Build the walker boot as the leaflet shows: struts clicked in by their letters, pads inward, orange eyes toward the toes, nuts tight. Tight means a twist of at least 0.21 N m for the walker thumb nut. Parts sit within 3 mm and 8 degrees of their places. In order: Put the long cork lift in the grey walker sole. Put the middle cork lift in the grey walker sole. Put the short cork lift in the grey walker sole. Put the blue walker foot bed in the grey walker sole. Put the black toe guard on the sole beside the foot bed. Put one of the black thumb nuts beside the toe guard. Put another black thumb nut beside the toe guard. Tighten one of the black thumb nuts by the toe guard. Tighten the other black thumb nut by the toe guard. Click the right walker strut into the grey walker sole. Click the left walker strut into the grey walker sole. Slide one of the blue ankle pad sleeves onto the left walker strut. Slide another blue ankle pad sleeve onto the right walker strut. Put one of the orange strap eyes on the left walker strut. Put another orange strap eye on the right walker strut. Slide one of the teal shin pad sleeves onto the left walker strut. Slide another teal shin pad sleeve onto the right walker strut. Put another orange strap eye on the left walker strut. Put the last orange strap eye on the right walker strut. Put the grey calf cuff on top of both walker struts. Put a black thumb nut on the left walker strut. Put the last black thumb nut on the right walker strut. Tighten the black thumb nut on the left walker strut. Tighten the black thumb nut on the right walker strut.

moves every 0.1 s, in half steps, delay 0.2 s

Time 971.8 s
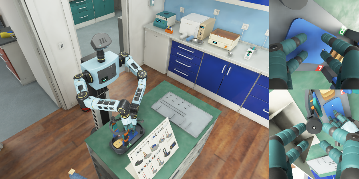C542 R486753433509599504466500594025t518479631i519521631m481518631r481482631e411713461 L491812463490589456480455413023t519520632i519480631m481480631r481520631e513738558

Rm500496500r500504500 Li500491501m500489501
Rm500501500r500499500
Rt500509497i500485495m500488495r500512495
Rt500504500i500496500m500496500r500504500
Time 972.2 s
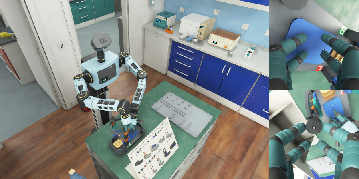C542 R486753433509599504466500594027t518479631i519522631m481513631r481487631e411713461 L491812463490589456480455413024t519520632i519480631m481480631r481520631e513738558

Rt500499501i500501501m500497501r500503501
Rm500500503r500499503
Ri500501500m500498501r500502501 Lm500490503
Rm500496501r500504501
Rt500502499i500497499m500497499r500504499 Li500492503
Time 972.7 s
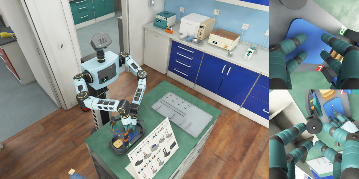C542 R486753433510599504466500594026t518479631i519522632m481508631r481491631e411713461 L491812463490589456480455413024t519520632i519480630m481480630r481520631e513738558

Rt500512496i500482494m500485492r500515492
Rt500505500i500495500m500497500r500503500
Rt500505498i500492497m500491496r500509496
Rt500514495i500478491m500478488r500522488
Rt500523489i500465481m500467476r500533476
Rt500524488i500464480m500466474r500534474
R500500502500502500500m500466474r500534474 Lm500490503
R500500500500516500500i500464479
R500500498500530500500t500523489
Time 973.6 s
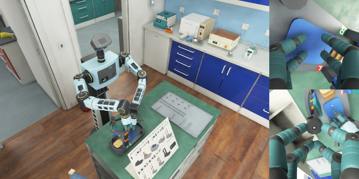C542 R486753433509599504466500594020t518482630i519519631m481505631r481495631e411713461 L491812463490589456480455413024t519520632i519480631m481480631r481520631e513738558

R502500496500540500500
R502500494498544500500
R502500494498546500500 Li500492502
R500500494498548500500
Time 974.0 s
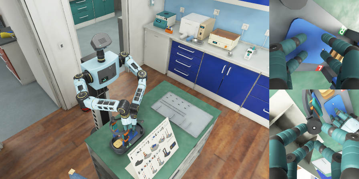C542 R486753432510599502481500598020t518482630i519519631m481505631r481495631e411713461 L491812463490589456480455413024t519520632i519480631m481480631r481520631e513738558

R500500494500548500500
R500500494500548500500
R500500496500548500500 Lm500490502
R498500496500548500500
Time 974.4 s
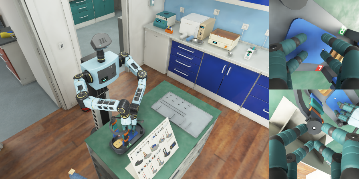C542 R486753431510599499507500600020t518482630i519519631m481505631r481495631e411713461 L491812463490589456480455413024t519520632i519480631m481480631r481520631e513738558

R498500496500548500500
R494498496500548500500
R494498496500548500500
R494498498500546500500
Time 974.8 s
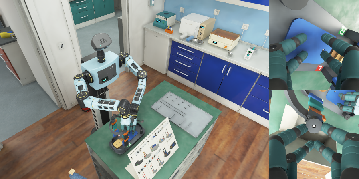C542 R486753430510599497533500594019t518482630i519518630m481505631r481495631e411712461 L491812463490589456480455413023t519520632i519480631m481480631r481520631e513738558

R496498500500532502500
R496500502500518502500i499468481
R496500504
hold
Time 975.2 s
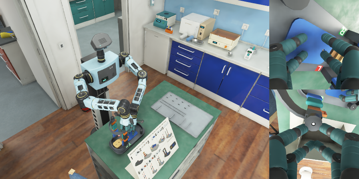C542 R486753429509599494554500584015t518484629i519515630m481505631r481495631e411712461 L490812463490589456480455413023t519520632i519481631m481480631r481520631e513737558

Li500490502
Ri499469482
Rt501511496i499483493m500481490r500519490
Rt500499500i500501500m500501500r500501500
Rt500498500i500502500m500502500r500498500
Rt500497500i500504500m500504500r500496500
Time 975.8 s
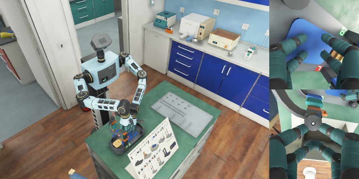C542 R485753429508599494555500583016t518483630i519515630m481505631r481495631e411712461 L490812463490589456480455413023t519520632i519481631m481480631r481520631e513738558

Rt500491500i500510500m500515499r500484499 Li500489502m500489502
Rt501488501i500513501m500519500r500481500
Rt501487501
Rt501497501i500503501m500510500
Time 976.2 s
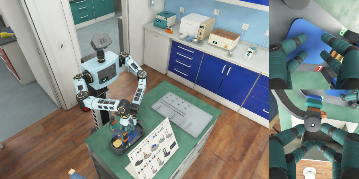C542 R485753429508599494555500583026t517478630i519520630m481510631r481490631e411712461 L490812463489589456480455413023t519520632i519481631m481480631r481520631e513738558

Rt501504500i500499500
Rt500506500 Lm500489503
hold
Ri500499500 Li500489502
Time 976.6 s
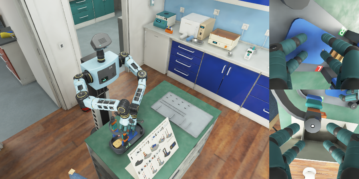C542 R485753429508599494555500583042t519469631i519528631m481526631r481474631e411712461 L490812463490589456480455413023t519520632i519480631m481480631r481520631e513738558

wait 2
Rt500498500i500502500m500503500r500497500 Li500489502
hold
Rm500502500
hold
R502494502
R502482502
R502470502
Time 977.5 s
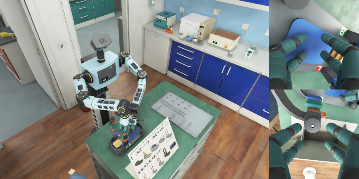C542 R485753429508600494555500584041t518471631i519529631m481529631r481471631e411712461 L490812463490589456480455413023t519520632i519480631m481480631r481520631e513738558

R500464502
R500468504
hold
hold
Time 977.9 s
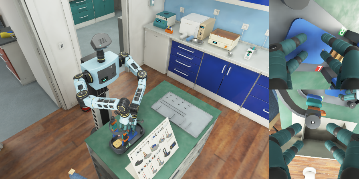C542 R485748429508599494555500584041t518471631i519529631m481529631r481471631e412710461 L490812463490589456480455413023t519520632i519480631m481480631r481520631e513738558

hold
hold
R502496502500492500500t500505500i500495500m500495500r500505500
R502492502500480500500t500506499i500491498m500490498r500510498 Li500488503
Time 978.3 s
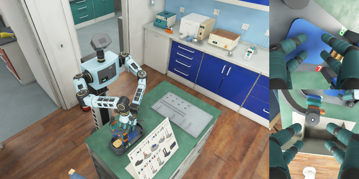C542 R485747429508600494555500584041t518471631i519529631m481529631r481471631e412709462 L490812463490589456480455413023t519520632i519480631m481480631r481520631e513738558

R500492502500458500500t500504500i500496500m500496500r500505500
R498494502500438502500t500508498i500488497m500488497r500512497
R498498502500422502500t500500501i500501501m500502501r500499501 Li500488502
R498498502500416502500
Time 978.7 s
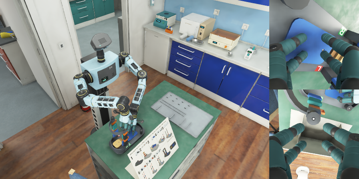C542 R485746429509600496543500590030t518476631i519523630m481523631r481477631e412709462 L490812463490589456480455413023t519520632i519480631m481480631r481520631e513738558

R500498504500412502500
R498498504500412502500t500498500
R498498504498412502500m500501500
R498500504498412502500r500499500
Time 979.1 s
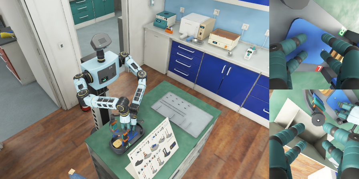C542 R485745429509600500497500600030t518477631i519523631m481523631r481477631e413709462 L490812463490589456480455413024t519520632i519480631m481480631r481520631e513738558

R500500504498412504500
R500500504500410504500
R500500504500410502500
R498498504498410502500
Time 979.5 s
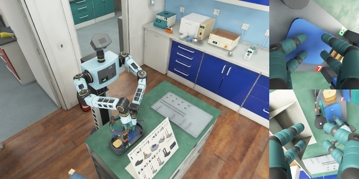C542 R484745430506600504444500583031t518476631i519524631m481524631r481476631e416709463 L490812463490589456480455413024t519520632i519480631m481480631r481520631e513738558

R498498504498412500500
R498498504496412500500
R498500504498412500500
R498500504498410502500
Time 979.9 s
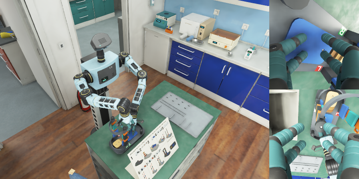C542 R484745430503600505414500550031t518476631i519524631m481524631r481476631e417709464 L490812463490589456480455413024t519520632i519480631m481480631r481520631e513738558

R498500504498410502500 Lm500489502
R500498504498412500500
R498498504496412500500
R498498504498412500500
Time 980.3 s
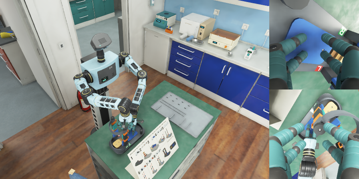C542 R483745430500600505400500495031t518476631i519524631m481524631r481476631e419709465 L490812463490589456480455413023t519520632i519480631m481480631r481520631e513738558

R498500504498410500500
R498500506498410500500
R498500506498412498500
R498498506498412498500
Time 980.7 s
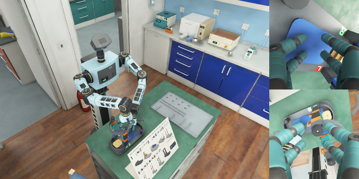C542 R483745431498600504412500453031t518476631i519524631m481524631r481476631e419709465 L490812463490589456480455413024t519520632i519480631m481480631r481520631e513738558

R498498504500412498500
R498498504500412498500
R498498504500412498500
R498500504500412498500
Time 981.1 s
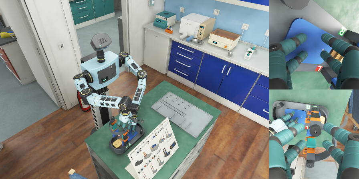C542 R482745431498600502451500413031t518476631i519524631m481524631r481476631e417709464 L490812463490589456480455413024t519520632i519480631m481480631r481520631e513738558

R498500504500410498500
R498500504500410498500
R498500504500412498500
R498500504500418498500
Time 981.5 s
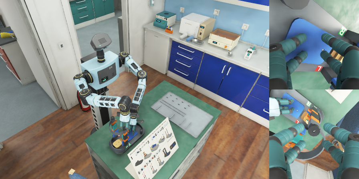C542 R482745431499600501499501400031t518476631i519524631m481524631r481476631e416709463 L490812463490589456480455413024t519520632i519480631m481480631r481520631e513738558

R498502504500434498500
R498504504500452498500
R500504502500474500500
R500502502500488500500
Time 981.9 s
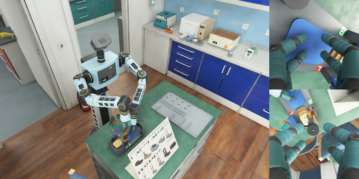C542 R481745432500600500536500407031t518476631i519524631m481524631r481476631e415709463 L490812463490589456480455413024t519520632i519480631m481480631r481520631e513738558

hold
hold
Lm500490502
hold
R502500502500496500500t500505500i500495500m500495500r500506500
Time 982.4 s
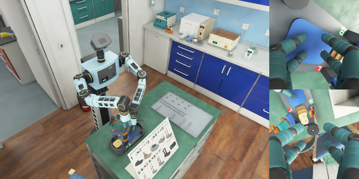C542 R481745432500600500544500410031t518476631i519524631m481524631r481476631e414710462 L490812463490589456480455413024t519520632i519480631m481480631r481520631e513738558

R502500502500486500500
R502502502500468500500m500495500
R500502502500448500500t500502500i500498500m500498500r500502500
R500504502500432500500t500503499i500495498m500494498r500506498
R500504502500422500500t500503500i500498500m500497500r500502500
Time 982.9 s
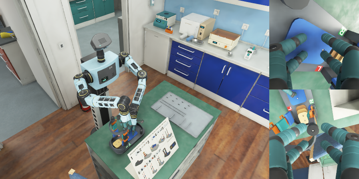C542 R481745432500600500556500417022t518481631i519519631m481519631r481481631e414710462 L490812463490589456480455413023t519520632i519480631m481480631r481520631e513738558

R500504504500418500500t500503499i500494498m500494498r500507498
R498502504500434500500t500506498i500490497m500490497r500511496
R498500504500458500500t500501500i500498500m500498500r500503500
R500500502t500504500i500495499m500495499r500505499
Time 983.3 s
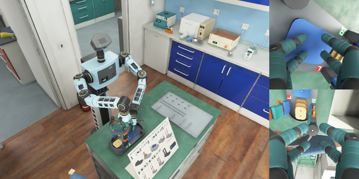C542 R481746432500600500584500445015t518484630i519515630m481515630r481486630e414710462 L490812463490589456480455413023t519520632i519480631m481480631r481520631e513738558

Rt500497502i500506503m500506503r500493503
Ri500505502m500505502
Lm500490503
hold
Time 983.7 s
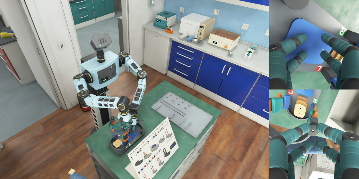C542 R481746432500600500590500456013t518485631i519514630m481514631r481487631e413710462 L490812463490589456480455413023t519520632i519480631m481480631r481520631e513738558

R500500502498502500500t500495500i500506500m500506500r500493500
R498500502498508502500t500490500i500511500m500511500r500489500
R496502500498516502500
R494502498496526504500
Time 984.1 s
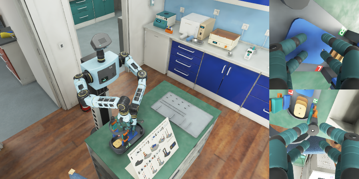C542 R481746432500600500590500456020t518481631i519518631m481518631r481482631e413710462 L490812463490589456480455413024t519520632i519480631m481480631r481520631e513738558

R492504498496534504500i500503500
R490504498494538504500 Lm500489502
R490504498494538504500
R490504496494538506500
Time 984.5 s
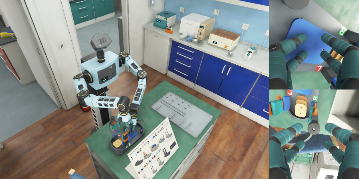C542 R480747431498600498582501443036t518474631i519526631m481526631r481474631e413710462 L490812463490589456480455413024t519520632i519480631m481480631r481520631e513738558

R490504496496538506500
R490504496496538506500
R490504498496538504500
R490502498494534504500
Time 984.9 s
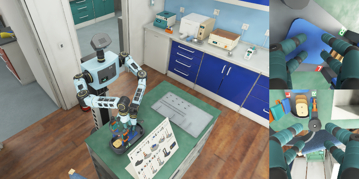C542 R478747430495600496568501427037t518474631i519526631m481527631r481474631e413710462 L490812463490589456480455413024t519520632i519480631m481480631r481520631e513738558

R492502498496528504500 Li500489502
R496502500498518504500
hold
hold
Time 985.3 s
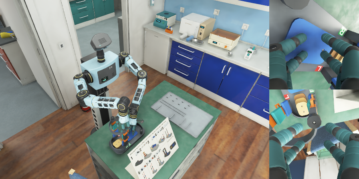C542 R476748429491599494553500415037t518474631i519526631m481527631r481474631e412710462 L490812463490589456480455413024t519520632i519480631m481480631r481520631e513738558

hold
R500508502
R500518502
R500526502500502498500
R500528502
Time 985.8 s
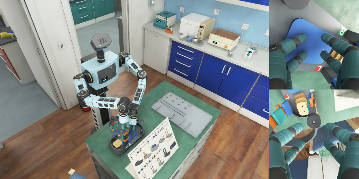C542 R476748429490599495551500414037t518474631i519526631m481527631r481474631e413710462 L490812463490589456480455413024t519520632i519480631m481480631r481520631e513738558

R500520502
hold
R502504502
Rt500505500i500495500m500495500r500506500
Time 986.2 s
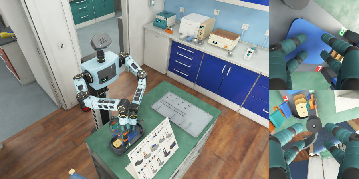C542 R476752429491599495550500414037t518474631i519526631m481527631r481474631e411712461 L490812463490589456480455413024t519520632i519480631m481480631r481520631e513738558

hold
Rt500505500i500495500m500495500
Rt500506500i500495500m500495500r500506500
Rt500505500i500495500m500495500r500506500
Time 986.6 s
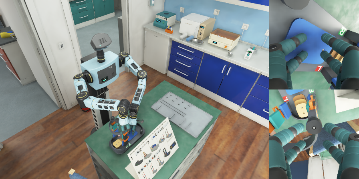C542 R476753429491599495550500414031t518477631i519524631m481524631r481477631e411713461 L490812463490589456480455413024t519520632i519480631m481480631r481520631e513738558

Rt500503500i500495500m500495500r500506500
Rt500500499i500500499m500495500r500506500
Rm500495500r500506500
Rm500495500r500506500
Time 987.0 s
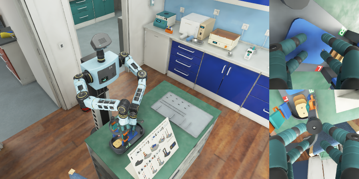C542 R476753429491599495550500414024t518480632i519521632m481518631r481484631e411713461 L490812463490589456480455413024t519520632i519480631m481480631r481520631e513738558

Rm500495500r500506500
Ri500501500m500495500r500506500 Li500490503
Rt501500500m500495500r500506500
Rm500495500
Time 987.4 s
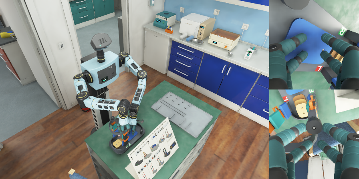C542 R476753429491599495550500414026t518479631i519521631m481512631r481490631e411713461 L490812463490589456480455413024t519520632i519480631m481480631r481520631e513738558

Rm500495500
Rt500501500i500499500m500498499r500502499
Rt499510497i500485496m500485493r500516492
Rt499519492i500472488m500473483r500528481
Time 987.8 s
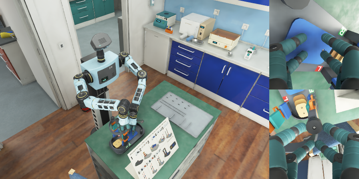C542 R476753429491599495550500414026t519479631i519522631m481508632r481494632e411713461 L490812463490589456480455413023t519520632i519480631m481480631r481520631e513738558

Rt500525488i500464481m500466475r500535473 Lm500489502
R500500502500502500500i500466481 Li500489502
R500498502500510500500
R500498504500520500500i500465481
R500498504500526500500
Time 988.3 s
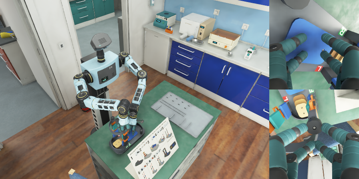C542 R476753429491599495550500413020t519482630i519519630m481506630r481497630e411713461 L490812463490589456480455413024t519520632i519480631m481480631r481520631e513738558

R500500506500528500500
R500500504500522500500
hold
hold
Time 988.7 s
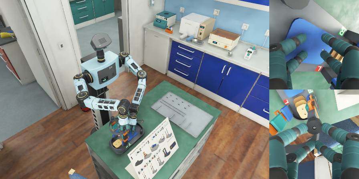C542 R476753430491599496538500408020t518482630i519519630m481506630r481497630e411713461 L490812463490589456480455413024t519520632i519480631m481480631r481520631e513738558

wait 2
Rt500512496i500481492m500482490r500519489
Rt501500500i500500501m500500501r500500499
Rt500498500i500502500m500502500r500498500
Rt500496500i500504500m500504500r500496500
Rt500490500i500510500m500515500r500485500
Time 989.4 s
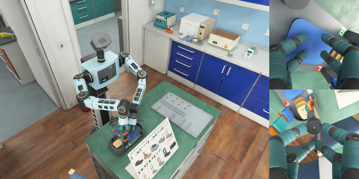C542 R476753430491599496535500406023t518481630i519520631m481508631r481495631e412713461 L490812463490589456480455413024t519520632i519480631m481480631r481520631e513738558

Rt500488500i500511500m500517500r500480500 Li500490502
Rt501493500i500506500m500515500
Rt501501501i500499500
Rr500495500
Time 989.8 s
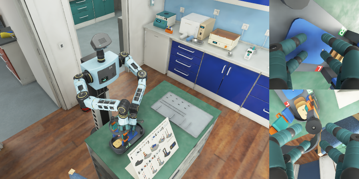C542 R476753430491599496534500406042t518470630i519529631m481520631r481481631e412713461 L490812463490589456480455413024t519520632i519480631m481480631r481520631e513738558

hold
hold
hold
R500488502 L502500504
R500474502 L502484504
